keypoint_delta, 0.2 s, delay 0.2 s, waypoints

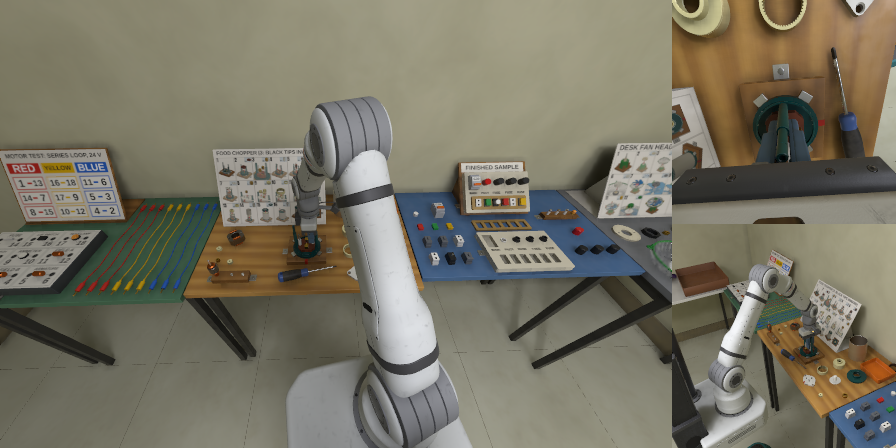R -86 636 566, 0 100 0, 4 0 -100, 11. Base. Camera 710, 0 71 71, 100 0 0

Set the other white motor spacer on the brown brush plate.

R500506500500500490500500511 B500500500
